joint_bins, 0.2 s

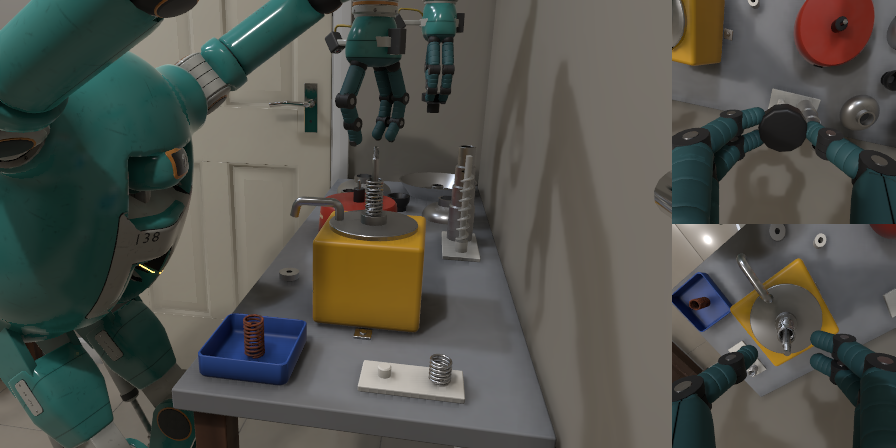R joints 140 44 -82 79 116 -98 -1, 508 -20 266, 0 -1 -100, 38 92 -1, 47, tips 0 -33 145, 12 32 147, -12 32 147. L joints 156 65 -115 75 -53 95 142, 555 239 303, 0 0 -100, -32 95 0, 34, tips 0 26 145, 12 -25 146, -12 -25 146. Torso joints 385. Camera 690 -731 368, -29 91 -31, 95 31 1

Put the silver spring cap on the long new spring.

135 131 129 149 137 133 151 100 128 128 128 128 128 128 128 128 128 129 128 128 128 128 128 128 38 128 128 128 128 128 128 128 128 128 127
